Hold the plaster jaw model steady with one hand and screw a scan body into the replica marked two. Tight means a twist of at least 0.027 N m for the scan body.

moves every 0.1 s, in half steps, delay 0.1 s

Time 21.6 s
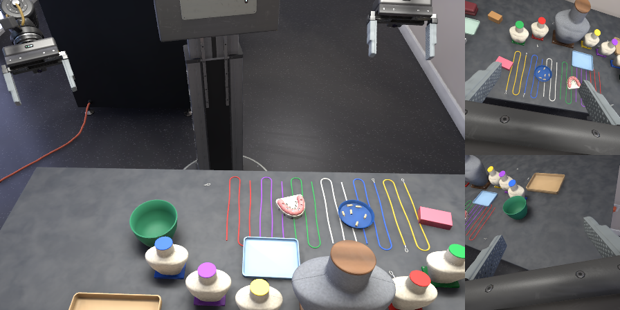C544 R392626428537552423410500457110e333557525 L587608431491562422400496508110e641574519

hold
R512508492499500497500 L496512489501504498500
R530522481498498495500 L488534473503508497500
R553540464498496495500 L480558452506512496500
R574554452497494492500 L474578434508516497500
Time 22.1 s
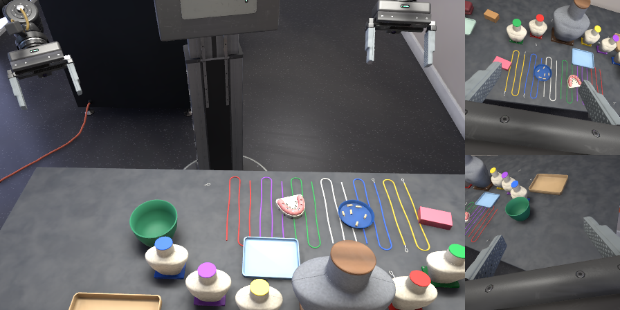C544 R398630425539550423410502456110e330566517 L585614426489564424401497513110e640576514

R586560448498494490500 L470590425508518497500
R591556453497494492500 L471592426506518496500
R596554461499492493500 L472594431506518496500e478540440
R597552464498492495500 L473594433506520496500e475538439
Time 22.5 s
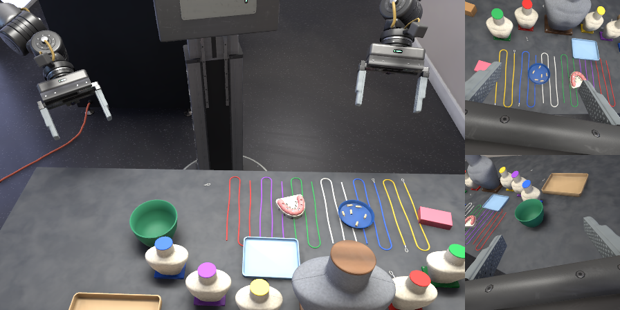C544 R417643414546546424413506451110e330594497 L578633410481569430403499526110e636585501

R600550466500490496500 L475598439506520496500e474544445
R600550466500490496500 L476602446503520497500e473546453
R604548467499490497500 L479610454503520497500e470550454
R606546473501490498500 L483612460503518497500
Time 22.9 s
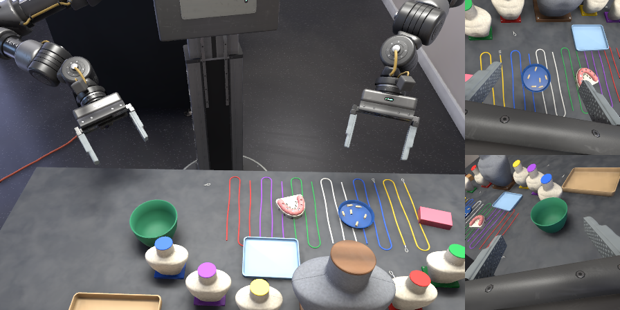C544 R439654407553544427417509445110e341620480 L573655398473572437408500540110e631594490

R606540477501488498500 L486598468503516497500
R609540480500488500500e579574441 L489582475503516499500
R610534483500488500500e583564445 L491550485503512499500
R614526485498486499500e587556447 L496520494
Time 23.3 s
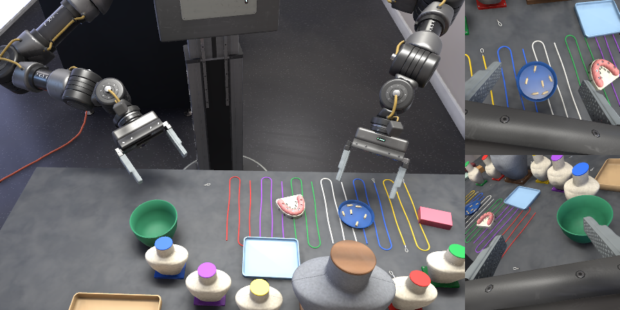C544 R462662402559544432422509438110e357636467 L571672392467575442413500550110e625602484

R616522490497486501500
R614518494497486501500 L501500503
R615516496497484501500
R615520498497484503500
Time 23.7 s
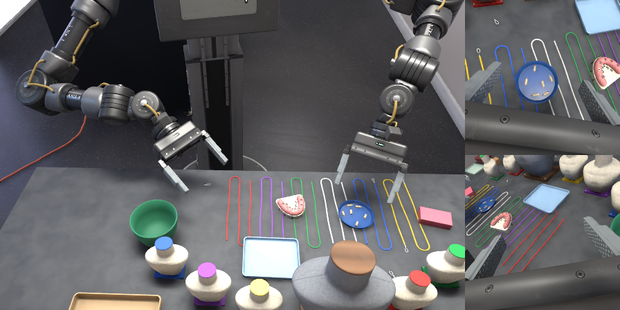C544 R487666400566543438429507430110e377646457 L570673392467575442413500550110e625603483

R616522501497484503500
R617524503497484503500
R607522506497484503500
R596522510494486504500
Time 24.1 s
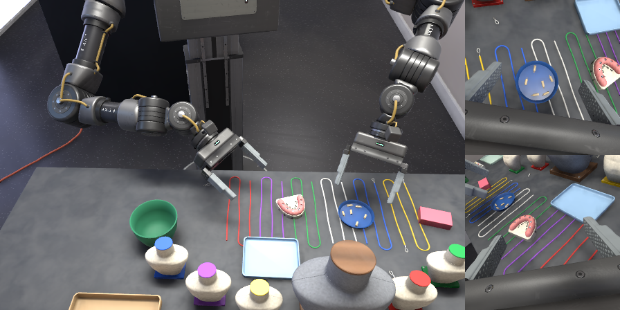C544 R514672401572543446439503421110e398652451 L571673392467575442413500550110e625603483

R581518510495488502500
R562514508497490503500
R539508506
hold
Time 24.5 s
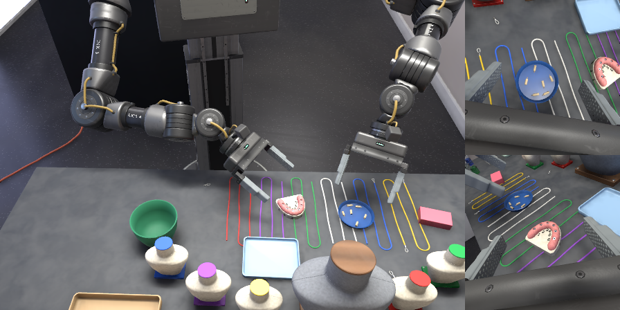C544 R526674402575543450444500417110e410653449 L571673392467575442413500550110e625603483

R499502502500500500500
R497500501
L500500500500500500460
L504504500497500501460
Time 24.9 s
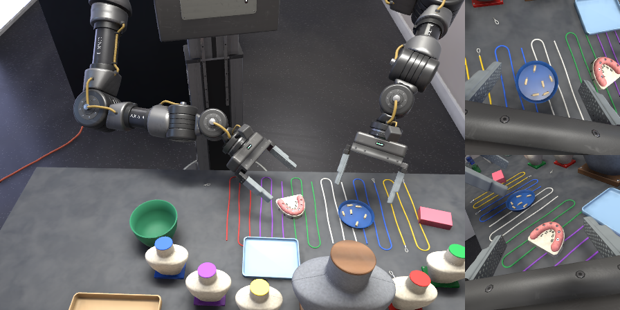C544 R526675402575543450444500417110e410653449 L570673392467575442413500550110e625603483

L512510499494500504460
L518516499493500506460
L522522499491500505460
L521524496489500504460
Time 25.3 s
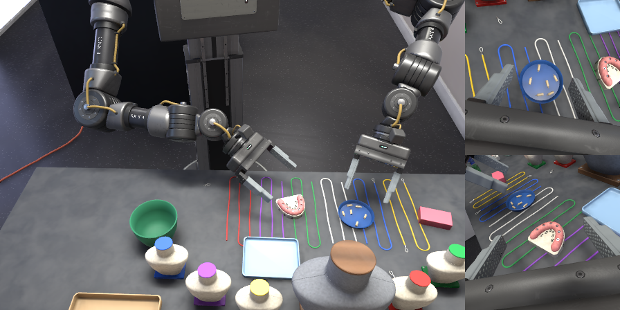C544 R526675402575543450444500417110e410653449 L574677392464570438413500550058e627606487

L517524497489500506460
L509522495490500507470
L502522495490500507500
L496520494489500506500
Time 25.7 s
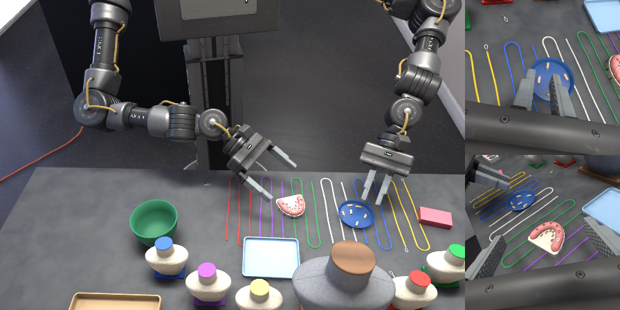C544 R526675402575543450444500417110e410653449 L576681391461564434413500550021e627612489

L496520494489498504500
L496518494492498503500
L497512497495500502500
L498508499
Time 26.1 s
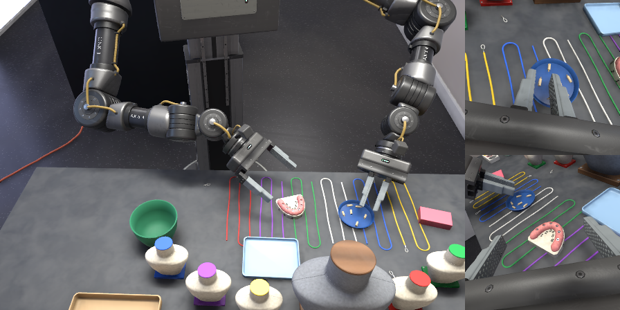C544 R526675402575543450444500417110e410653449 L575685390460559430413500550021e626616490

L500502500499500502500
hold
hold
L500502500500500500494
L497508497
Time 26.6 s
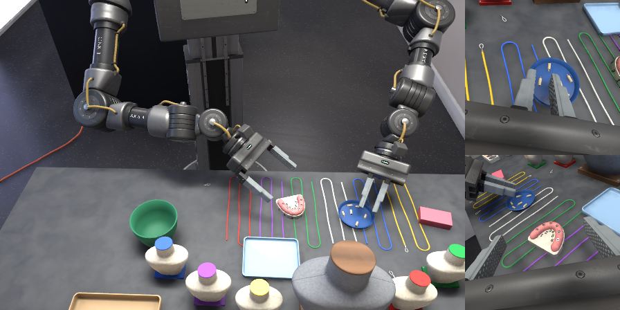C544 R526675402575543450444500417110e410653449 L575685390460559430413500550021e626617490

L492512492500502500500
L492514492500502500496
L496512494
L499510497
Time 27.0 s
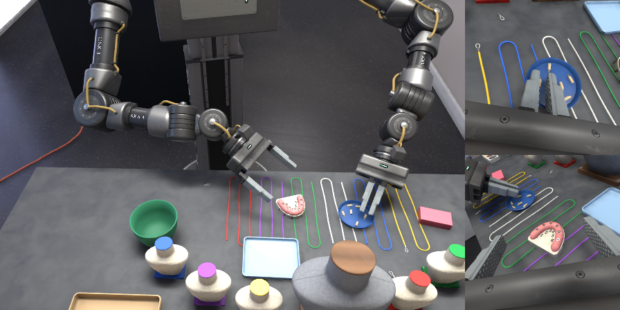C544 R526675402575543450444500417110e410653449 L574688388459559430414500550010e624618489

L500508500
L500506500
L500504500
hold
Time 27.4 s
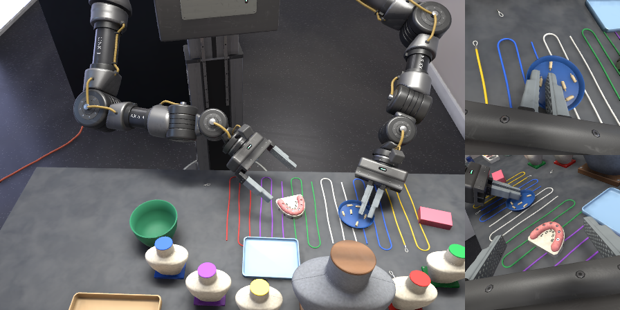C544 R526674402575543450444500417110e410653449 L574689388459559430414500550010e624619488

hold
L500504500500500500497
hold
hold
L501504503503500499497
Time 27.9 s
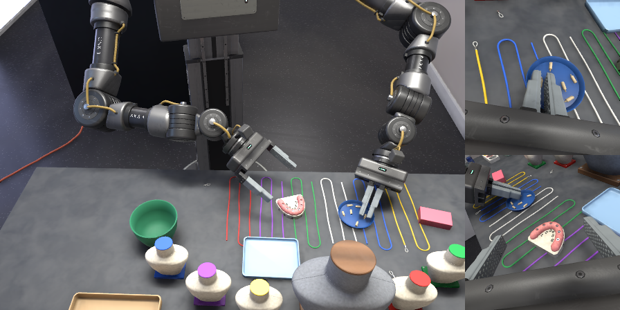C544 R526675402575543450444500417110e410653449 L574689388459558430414500550005e624619488

hold
hold
L499504502500500500504
hold
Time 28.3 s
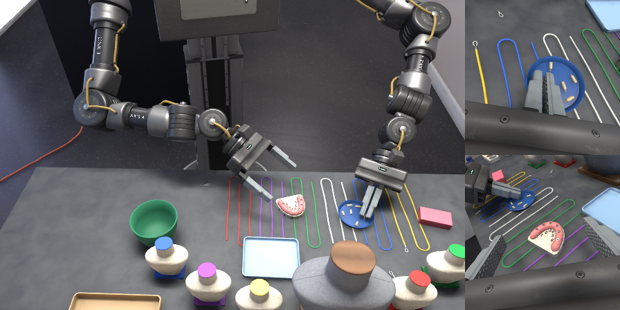C544 R526675402575543450444500417110e410653449 L574689388459559430414500550004e624619488

hold
hold
hold
R509510495500498500485 L502492501
R518520488500496500500 L499478502
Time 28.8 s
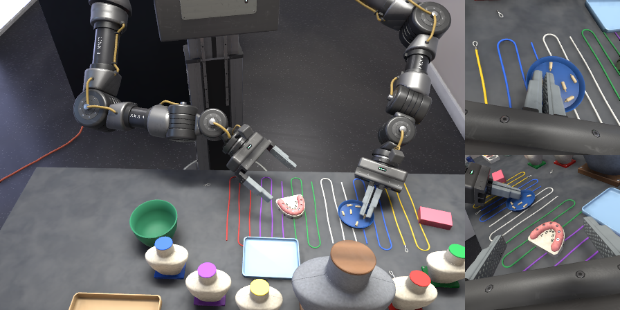C544 R527676402575543450445500417110e410653449 L574688388459559430414500550004e624619489

R526530485500496500500 L498458499
R529536484500496500500 L494448499502500501500
R524534486500496500500 L490460502511496509500
R517532490 L488476501520490520500
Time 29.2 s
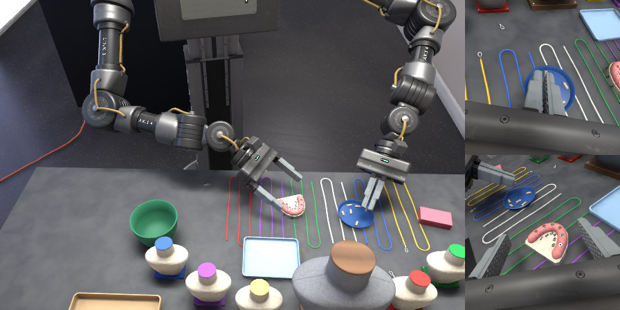C544 R532683398577543453447500415095e416654449 L573680388458560432413493548004e626614489

R511530494500498500500 L486484502524488524500
R508528497500498500492 L484482502524486524500
R504520495 L483480503526486525500
R503516497500500500483 L481482505528484526500
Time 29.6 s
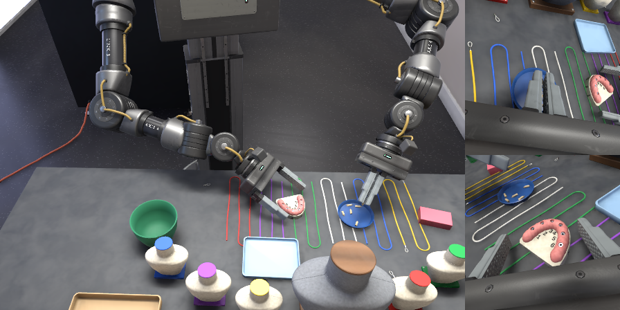C544 R534688398577543453448500414089e419655450 L570676389454564438411472537004e625612487

L479484504530484526500
R500502500500500500483 L478488506531482525500
L478490506533482523500
L473494506535480524500
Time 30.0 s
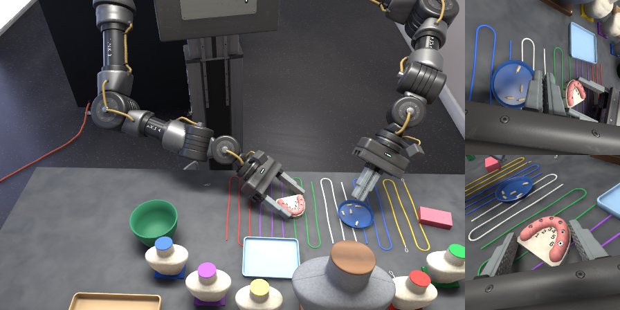C544 R534689397577543453448500414073e420655450 L566674390449568447415450517004e623611483

L472498505537478525500
L472500505537478525500
L473502506540478524500e477494472
L473502508540476522500
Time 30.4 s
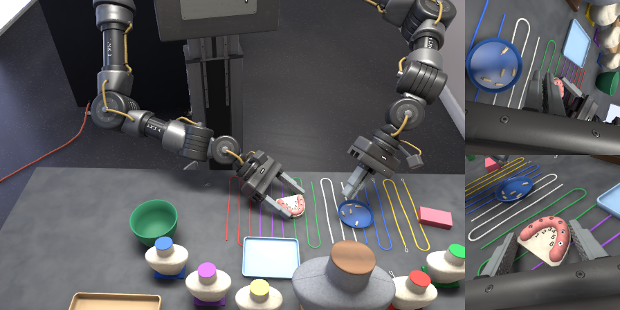C544 R534689397577543453448500414073e420655450 L559674391443572459428433483004e619610478

R499500502 L471502507543476521500
L471504507544476519500
L472502505543474517500
R500500500 L471502507544474515500
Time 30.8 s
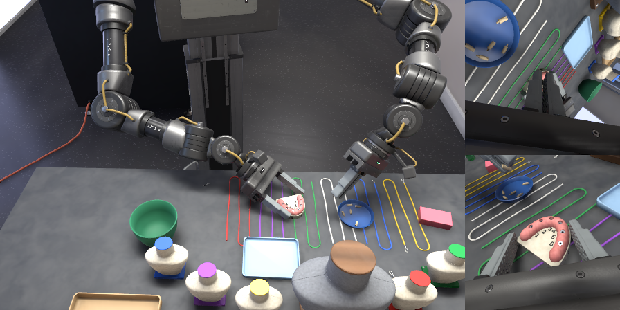C544 R534689398577543453448500414073e420655451 L554674392440574470442434453004e613610472

L471502507542476514500
L473502506540476513500
L476504505539476511500
L475504507540478509500
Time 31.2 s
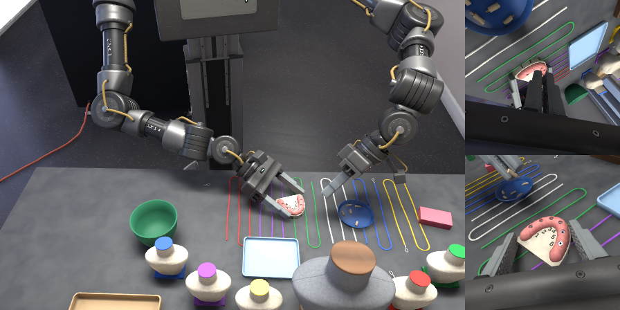C544 R534689398577543453448500414073e420655451 L548675394437576482459448425004e606611466

L478504506538478508500
L481506505537478505500
L482506505535480505500
L485506504533482504500
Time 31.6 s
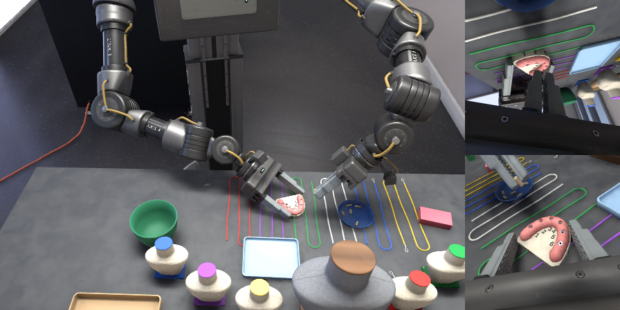C544 R534689398577543453448500414073e420655451 L543676395435576494476472407004e597610460

L488510503532482501500
L488510503530482500500e457490474
L490510502523486502500e465490480
L493510501517490501500e471494487
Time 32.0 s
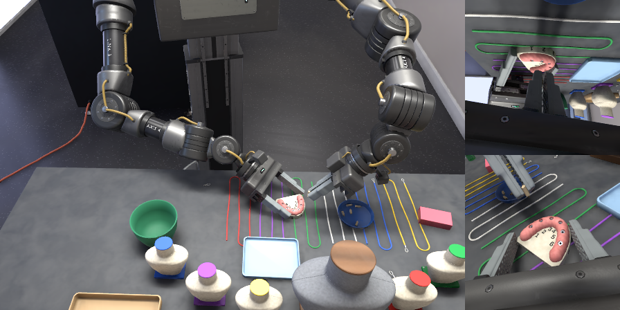C544 R534689398577543453448500414073e420655450 L541678395435576501487489401004e588608455

L493510501e482500492
L493510501e493506497
L496508500500500500500e496504498
L496506500
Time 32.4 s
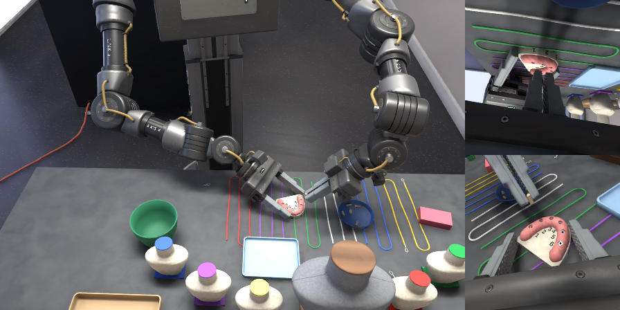C544 R534689398577543453448500414073e420655450 L540680396434575502489493401004e585609454

hold
hold
hold
R500502500 L500508500501500498500
L498514499499500497500
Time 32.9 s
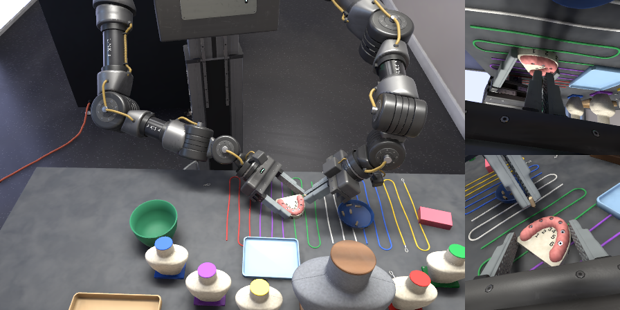C544 R534689398577543453448500414073e420655450 L540680395434575502489493401004e585609454

L496516498499500497500
L498516499500500496500
L497514501
L496512500
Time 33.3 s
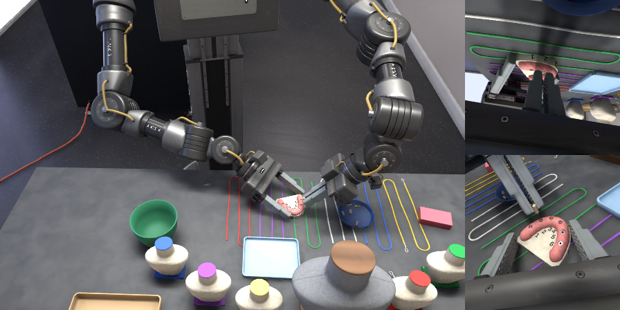C544 R534689398577543453448500414073e420655450 L539684395436577502489493401004e584610454

L498508499
L498506499
L498504499
L498504499
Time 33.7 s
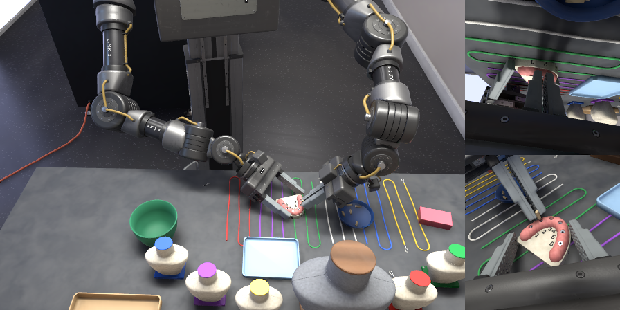C544 R534689398577543453448500414073e420655450 L539685395436577502489493401004e582611453

L500504500
L500504500
L500504500
hold
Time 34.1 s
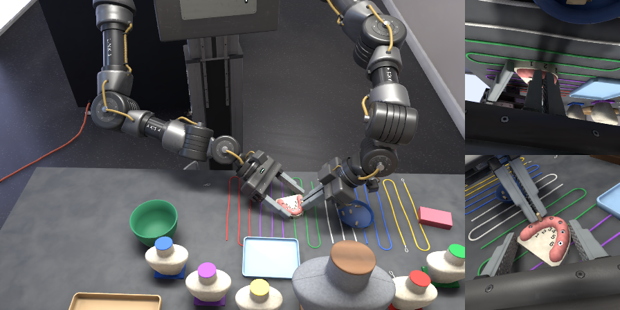C544 R534689398577543453448500414073e420655450 L538686395436577502489494401004e582611453

hold
L501504498500500500510
hold
hold
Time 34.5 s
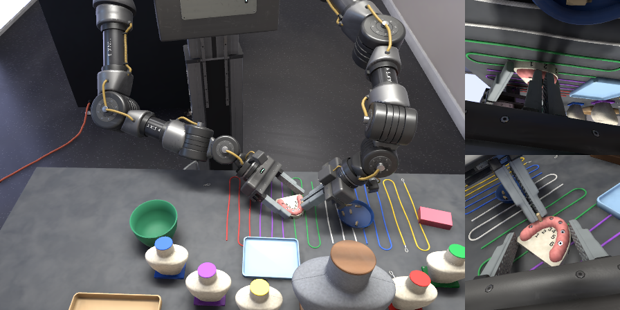C544 R534689398577543453448500414073e420655450 L539686395436577502489494401014e581611453

L499502502
L499502502500498496500
L497500501499498488500
L497498501497500481500
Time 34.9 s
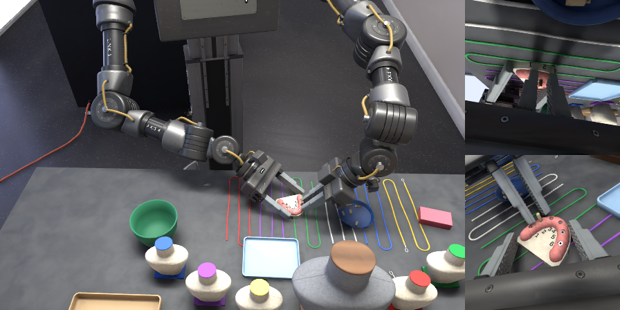C544 R534689398577543453448500414073e420655451 L539686395439580501489494401014e583611454

L496496500498500475500
L496494500496498470500
L496494500495498467500
L500496500497498468500
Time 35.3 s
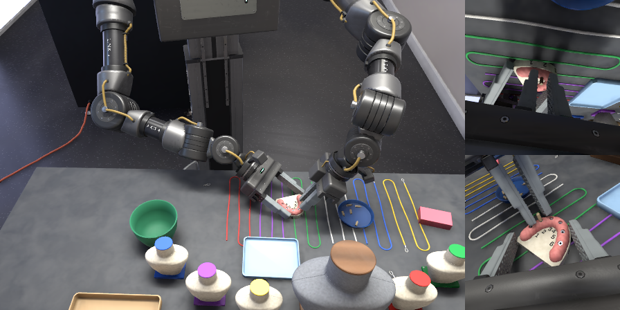C544 R534689398577543453448500414073e420655451 L538686396457590499489493401014e584608453

L498498499497498468500
L496498500496498470500e476474485
L496500500498498475500
L498500499504476486500e481480489
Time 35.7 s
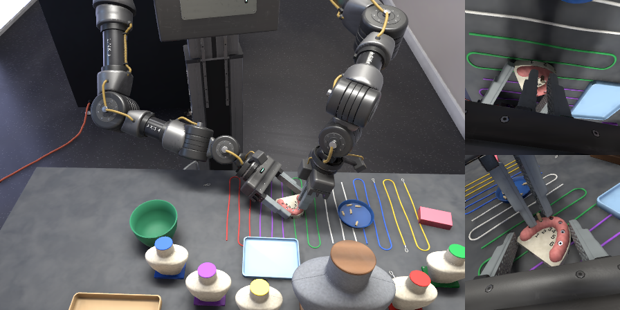C544 R534689398577543453448500414073e420655451 L537685396478597496489493401014e579604451

L500502500512438497500
L500500500516412503500e501494498
L502502501520404504500
L501498498520402504500e498498499
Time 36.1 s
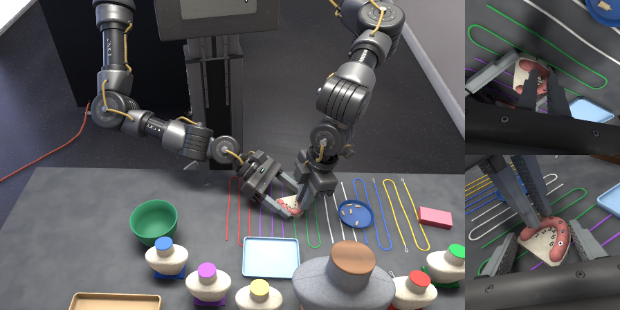C544 R534689398577543453448500414073e420655451 L537685395480598495543504410014e578603450

L500502500520402504500e500496500
L498498499520400504500
L499500502522400505500e499498502
L500502500520400504500
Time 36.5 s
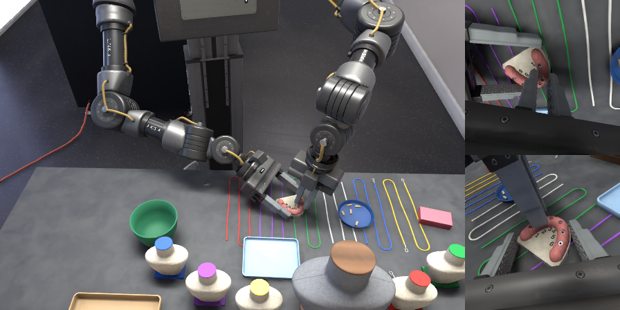C544 R534689398577543453448500414073e420655451 L537685396481598496591517463014e578603450

L501500498520402504500e498498499
L500500500520402504500
L501498498520402504500
L500502500515422505500
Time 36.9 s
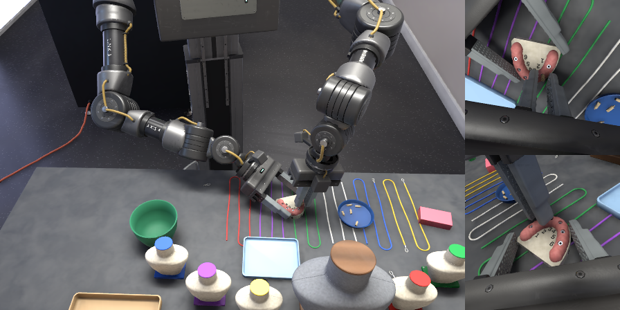C544 R534689398577543453448500414073e420655451 L537685395481598496592520535014e577604450

L500502500507460503500
L502500501
hold
hold
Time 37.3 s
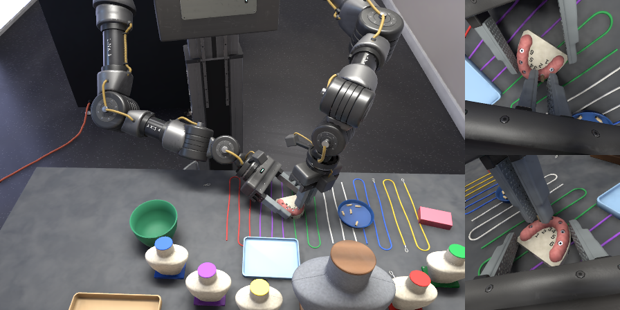C544 R534689398577543453448500414073e420655451 L537685396480598496584519551014e578606451

L498500499
L498498499500500500486
hold
L500500500
hold
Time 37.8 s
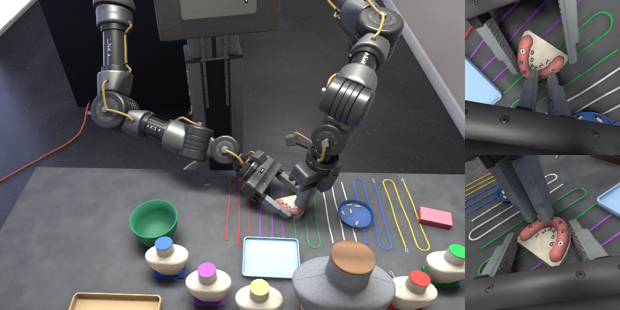C544 R534689398577543453448500414073e420655451 L537685396480598496584519551005e578605451

hold
hold
L500500500498508499500
L500500500491544496500
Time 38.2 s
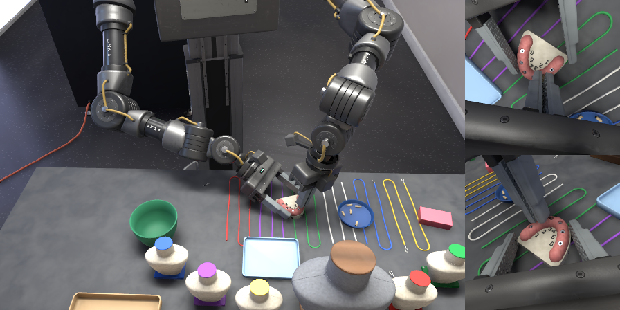C544 R534689398577543453448500414073e420655451 L537685396480598496585519549004e578605451

L500500500485584495500
L500500500480602496500e502474496
L500500500480606496500
L500500500478606495500
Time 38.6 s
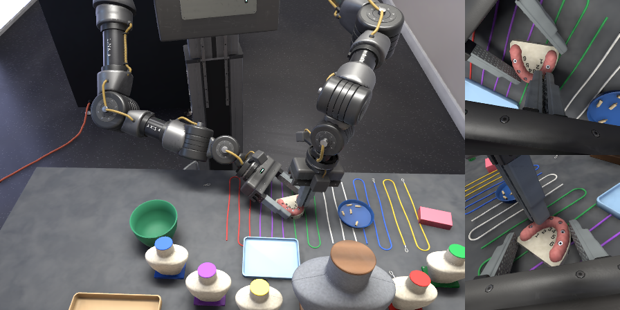C544 R534689398577543453448500414073e420655451 L537685396480598496598519492004e578601450

L500500500478606495500
L500500500480606496500
L498500499480606496500e493472495
L498500499478606495500
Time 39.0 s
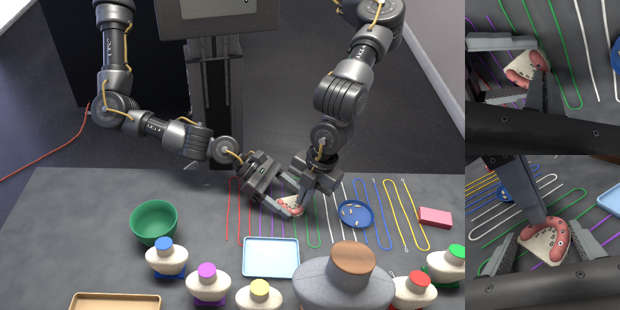C544 R534689398577543453448500414073e420655451 L537685396480598496555508417004e578596450

L500500500478604495500
L500500500480604496500
L500500500480606496500e492472494
L500500500478606495500
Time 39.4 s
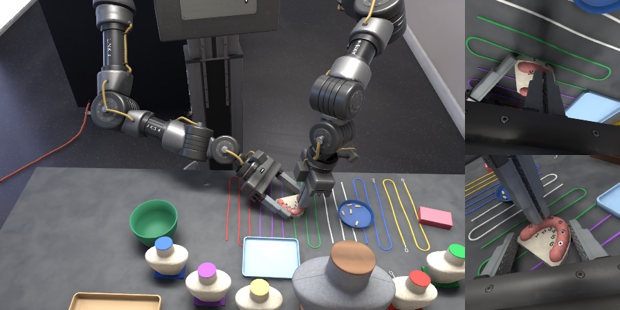C544 R534689398577543453448500414073e420655451 L537685396480598496490494401004e577590449

L500500500478606495500
L500500500478606495500
L500500500480606496500e494492499
L500500500480606496500e501500498
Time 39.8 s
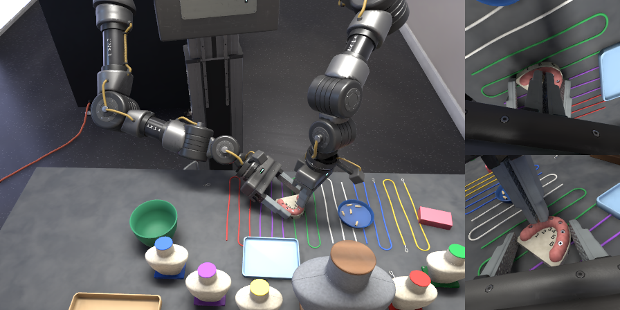C544 R534689398577543453448500414073e420655451 L537685396481598495423482438004e575586449

L500500500478606495500e504500500
L500500500477606497500e504500502
L500500500480606496500e498500499
L500500500480606496500e498500499
